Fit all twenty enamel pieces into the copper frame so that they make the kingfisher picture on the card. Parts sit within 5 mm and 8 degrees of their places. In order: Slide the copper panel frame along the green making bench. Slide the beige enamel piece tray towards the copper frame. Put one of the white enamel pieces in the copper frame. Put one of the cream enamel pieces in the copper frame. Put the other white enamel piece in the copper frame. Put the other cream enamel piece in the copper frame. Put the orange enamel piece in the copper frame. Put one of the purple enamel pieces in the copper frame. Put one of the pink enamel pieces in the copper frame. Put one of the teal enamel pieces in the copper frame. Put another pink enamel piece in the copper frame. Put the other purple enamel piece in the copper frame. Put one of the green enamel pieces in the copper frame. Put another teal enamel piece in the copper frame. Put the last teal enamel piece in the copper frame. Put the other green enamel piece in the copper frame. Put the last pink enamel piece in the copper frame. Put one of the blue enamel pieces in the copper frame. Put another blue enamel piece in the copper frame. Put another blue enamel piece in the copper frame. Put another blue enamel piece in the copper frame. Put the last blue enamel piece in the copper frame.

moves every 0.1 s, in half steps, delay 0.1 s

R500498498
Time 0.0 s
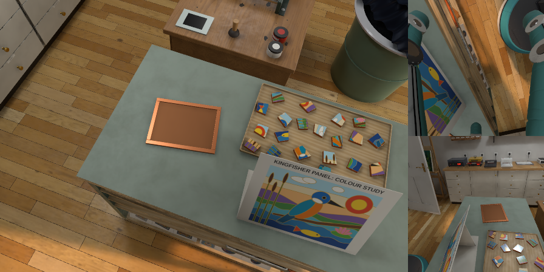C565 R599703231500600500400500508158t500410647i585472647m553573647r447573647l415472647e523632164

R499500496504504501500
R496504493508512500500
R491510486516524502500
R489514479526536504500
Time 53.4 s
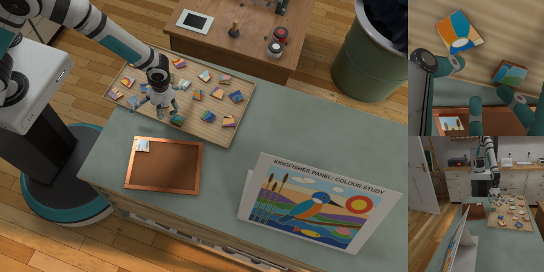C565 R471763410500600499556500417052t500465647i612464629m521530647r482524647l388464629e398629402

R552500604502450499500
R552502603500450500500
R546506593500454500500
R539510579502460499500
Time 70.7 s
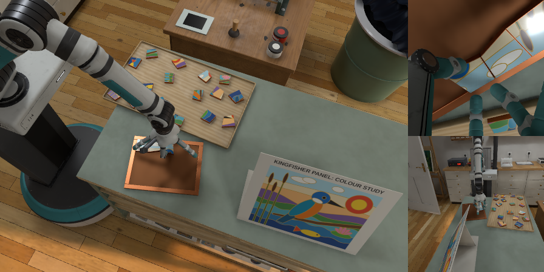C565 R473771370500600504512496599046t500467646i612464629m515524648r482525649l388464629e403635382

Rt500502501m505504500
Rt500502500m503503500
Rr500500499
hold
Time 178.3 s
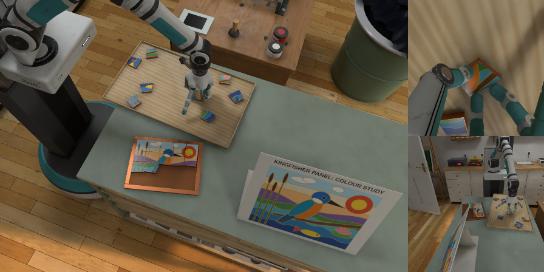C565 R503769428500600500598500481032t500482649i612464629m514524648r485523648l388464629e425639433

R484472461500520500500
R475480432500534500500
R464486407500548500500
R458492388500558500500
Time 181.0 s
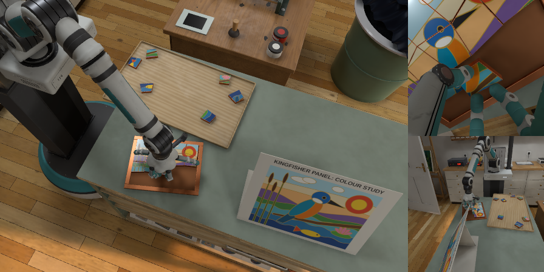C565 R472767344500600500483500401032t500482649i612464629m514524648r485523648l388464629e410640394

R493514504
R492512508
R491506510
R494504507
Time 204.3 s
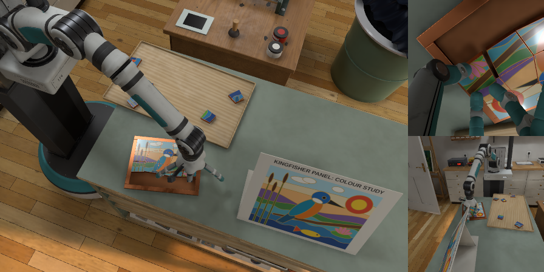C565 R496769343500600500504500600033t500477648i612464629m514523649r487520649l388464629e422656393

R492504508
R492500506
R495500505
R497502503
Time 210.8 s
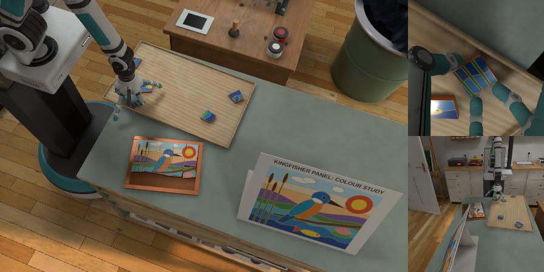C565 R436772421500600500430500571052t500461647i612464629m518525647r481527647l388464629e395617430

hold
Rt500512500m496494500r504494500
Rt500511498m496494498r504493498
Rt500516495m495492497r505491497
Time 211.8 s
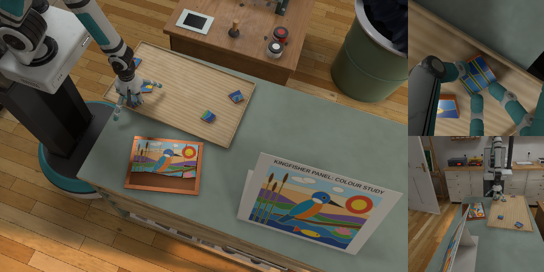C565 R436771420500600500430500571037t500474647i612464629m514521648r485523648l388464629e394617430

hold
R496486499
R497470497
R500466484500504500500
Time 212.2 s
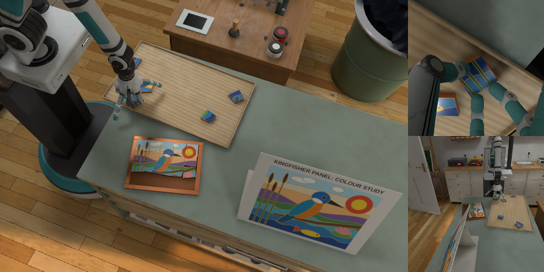C565 R436769420500600500430500571037t500474647i612464629m514522648r485524648l388464629e391615430

R502474464500510500500
R508482432500518500500
R512488406500526500500
R513494390500530500500
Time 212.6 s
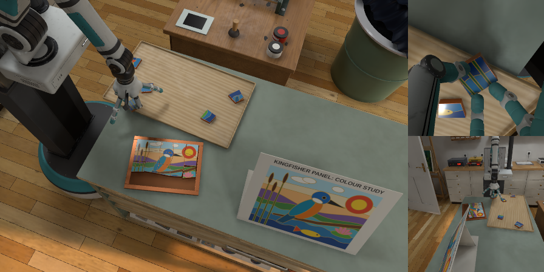C565 R438765410500600500438500578037t500474647i612464629m514522648r485524649l388464629e388614428

R515496382500532500500
R514498378500534500500
R515500376498534500500
R516500378498534500500
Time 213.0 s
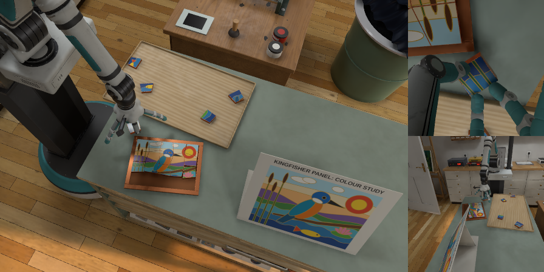C565 R442764380500600501462499593037t500475647i612464629m514522648r485524649l388464629e392619413

R516498378498534501500
R516500378498534501500
R516502380498534500500
R513504392498532500500
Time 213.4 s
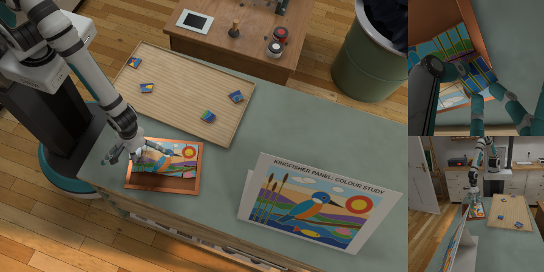C565 R445764357500600501484499599037t500475647i612464629m514522648r485524649l388464629e395624404

R510508406498526500500
R508510432498518500500
R505508460498512500500
R502504482498506500500
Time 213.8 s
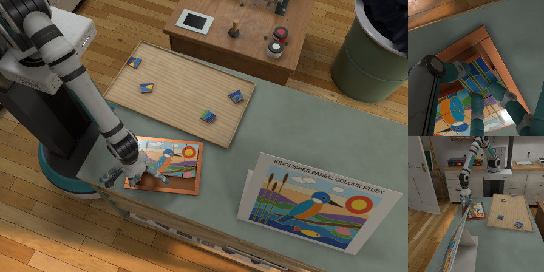C565 R447767338500600501503499600037t500475647i612464629m514522648r485524649l388464629e398633392

hold
hold
hold
hold
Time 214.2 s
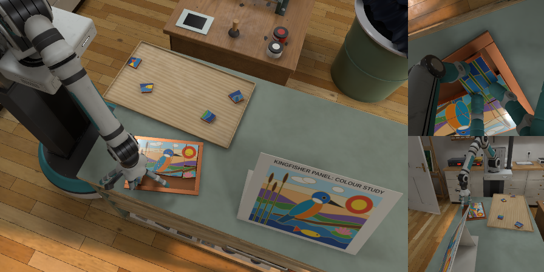C565 R447767337500600500504500600037t500475647i612464629m514522648r485524649l388464629e399633391

hold
R500496502
hold
R500498502
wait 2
R497500497500502500500
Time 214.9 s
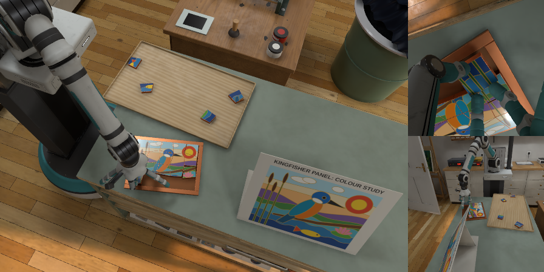C565 R448767337500600500504500600037t500475647i612464629m514522648r485524649l388464629e399633392

R497504495
R497508497500502500500
R498510501
R498508508
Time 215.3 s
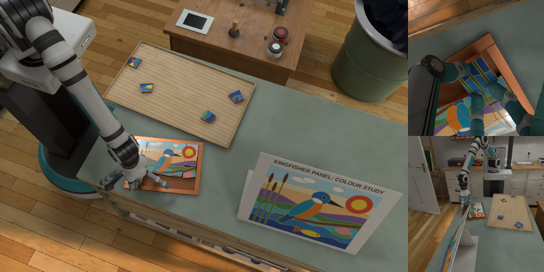C565 R447768337500600500505500600037t500475647i612464629m514522648r485524649l388464629e399634391

R499504512
R498502508
R499502504
R498504501
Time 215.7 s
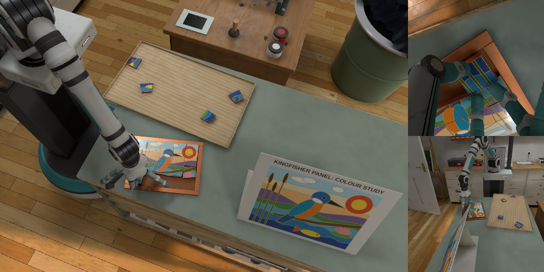C565 R447770338500600500505500600037t500475647i612464629m514522648r485524649l388464629e400634391

R498504500
R494504501
R491500502
Rt500501500m498495498r501494498
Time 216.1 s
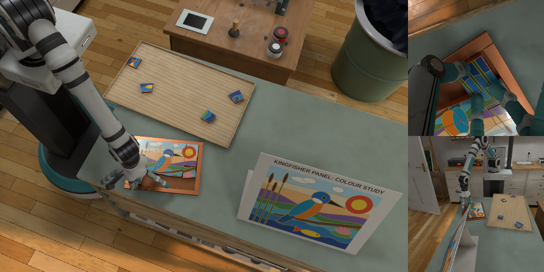C565 R447771338500600500505500600037t500474647i612464629m514522648r485524649l388464629e400635390

R496500501t500503500m498493497r501492497
Rt500504499m498491496r500490496
Rt500507498m498491496r500489496
Rt500493499m504501499r495499499
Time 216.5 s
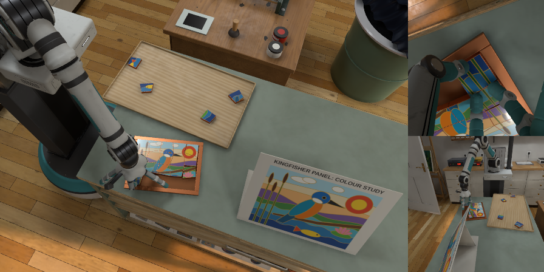C565 R446771338500600500505500600036t500472648i612464629m514519647r485522647l388464629e399635390

Rt500493497m505503499r493502499
Rr494503499
Rt500488500m504507501r497506500
Rt500492501m501505501r499507501
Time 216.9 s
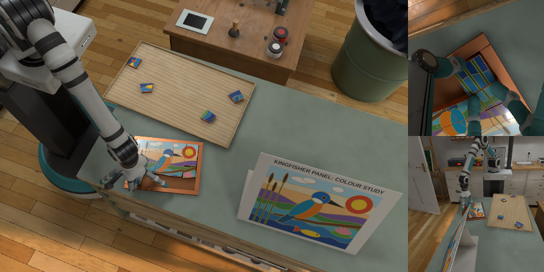C565 R446771338500600500505500600045t500466646i612464629m518521646r479523646l388464629e399635390

Rt500496501r501504501
Rt500501500
Rt500502500r501500500
Rt500502500
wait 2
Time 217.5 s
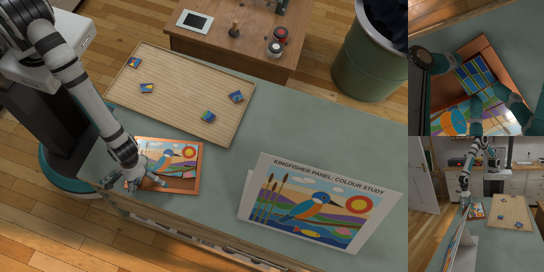C565 R446771338500600500505500600054t500461647i612464629m519526647r480528647l388464629e399635390

hold
R498488500
R500478502
R511470513500498500500
R526468529500496500500
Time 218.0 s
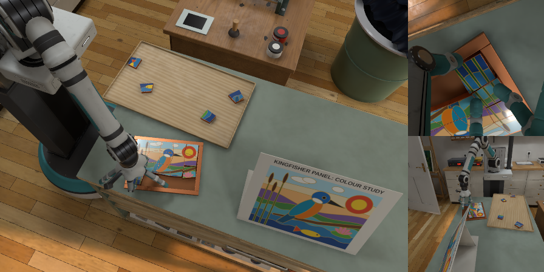C565 R446769338500600500505500600054t500461647i612464629m519526647r480528647l388464629e399633391

R550472549500492500500
R570482568500488500500
R584490581500486500500
R591496587500484500500
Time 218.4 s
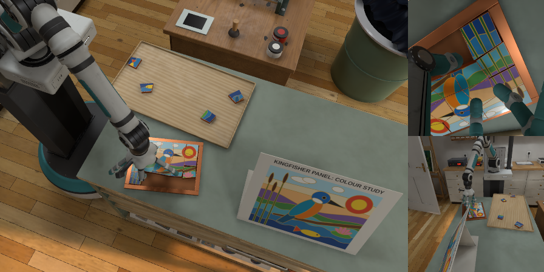C565 R460763350499600500498500600054t500461647i612464629m519526647r480528647l388464629e404631400

R592498589500484498500
R590498589500484498500
R591498587500484498500
R593498587502484499500
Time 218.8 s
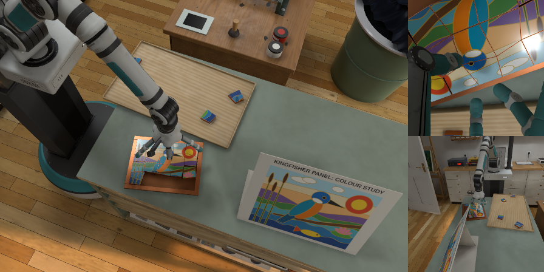C565 R478763368500600499487501599054t500461647i612464629m519526647r480528647l388464629e411634406

R592498589502484499500
R592498589500484498500
R593498587500484500500
R591498587500484500500
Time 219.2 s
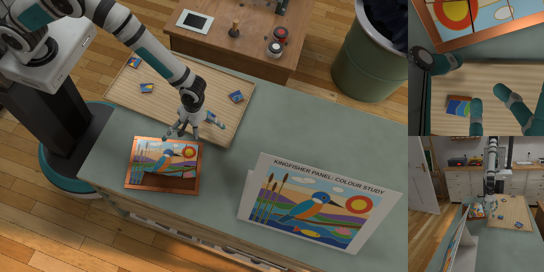C565 R499763387500600500475500597054t500461647i612464629m519526647r480528647l388464629e421640415

R591498587502484499500
R591498587502484499500
R591500587500484498500
R589502584500486498500
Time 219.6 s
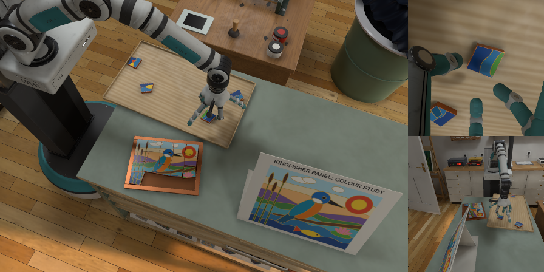C565 R522763409499600500462500592054t500461647i612464629m519526647r480528647l388464629e435655426

R581506576500486498500
R569510565500488498500
R550512549500492498500
R530510530502494499500
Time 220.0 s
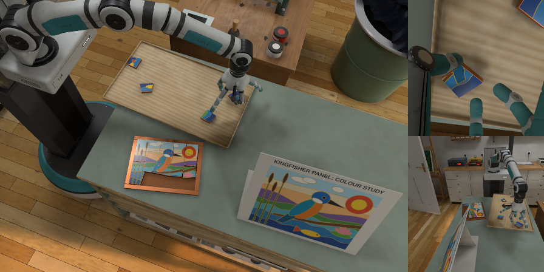C565 R540765425499600499453500588054t500461647i612464629m519526647r480528647l388464629e443675432

R513504513
hold
R498498500
hold
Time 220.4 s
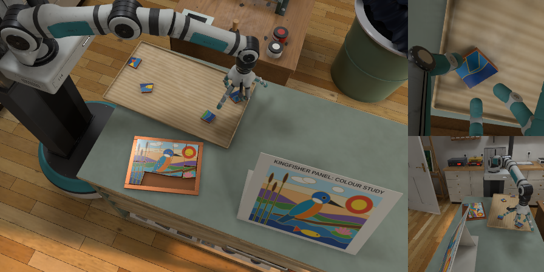C565 R543767428499600500451499587054t500461647i612464629m519526647r480528647l388464629e444679433

hold
R497510497
R497522497
R496524499
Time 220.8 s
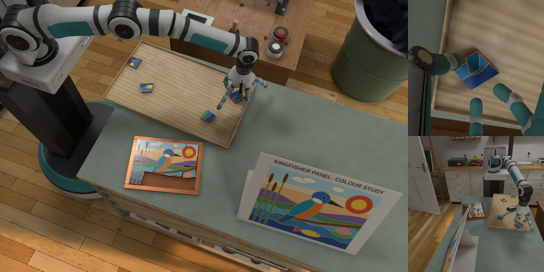C565 R543769428500600500451499587054t500461647i612464629m519526647r480528647l388464629e444680433

R496516499
R496506499
hold
hold
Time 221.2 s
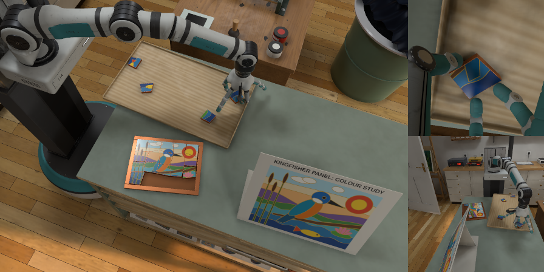C565 R543772428499600500451499587054t500461647i612464629m519526647r480528647l388464629e445682433

hold
hold
R497496497
R495496497
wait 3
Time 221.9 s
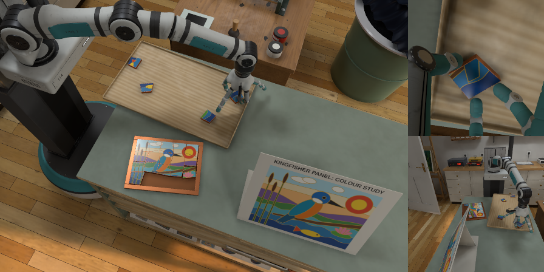C565 R543772428500600500451500587054t500461647i612464629m519526647r480528647l388464629e444681433

Rt500511501m496495500r504494500
hold
Rt500512500m496494500r504494500
Rt500511498m496493499r504494499
Rt500514496m496492499r505493499
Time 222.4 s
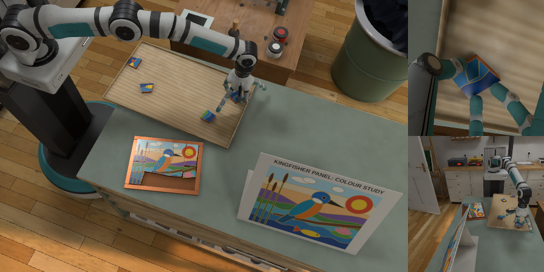C565 R543771428500600500451500587040t500472648i612464629m516523648r483524648l388464629e444681433

Rt500514495m496491497r505492498
Rt500516493m495489495r505490496
Rt500517491m495488495r504488495
Rt500518490m496488495r503487495
hold
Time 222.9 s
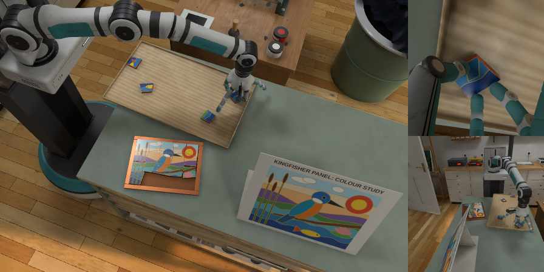C565 R543771428500600500451499587038t500474648i612464629m515522649r485524649l388464629e444681433

hold
hold
R496486499
R494470499498502500500
R486464489499514498500
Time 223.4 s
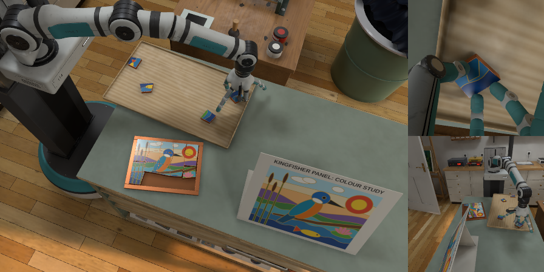C565 R543770428500600500451500587038t500474647i612464629m516523649r485524649l388464629e444679433

R475470476500528500500
R458478453500550500500
R442486433500572500500
R430490422500586500500
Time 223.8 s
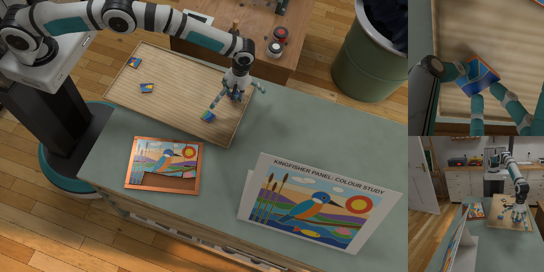C565 R538765422500600500472500596038t500474647i612464629m516523649r485524649l388464629e441668430

R426494419500594500500
R425496417500596500500
R423498414500596500500
R423498414500596502500
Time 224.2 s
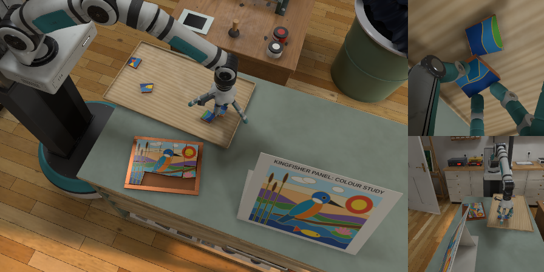C565 R520764402501600500549500587038t500474647i612464629m516523649r485524649l388464629e431650420

R425498417500596502500
R425498417500596500500
R423496416500596500500
R423496416500596500500
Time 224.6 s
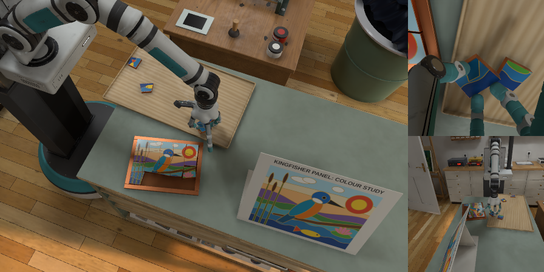C565 R506764386500600500592500540038t500474647i612464629m516523649r485524649l388464629e425644414

R425498415500596500500
R425498415500596502500
R425498417500594502500
R425498417500594500500
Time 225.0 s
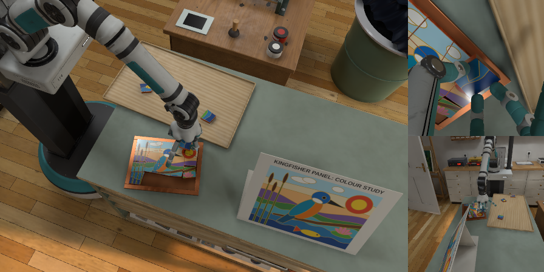C565 R487764365500600500591500459038t500474647i612464629m516523649r485524649l388464629e415639404

R423498416500596500500
R423500416500596500500
R426500419500594500500
R433502425500586502500
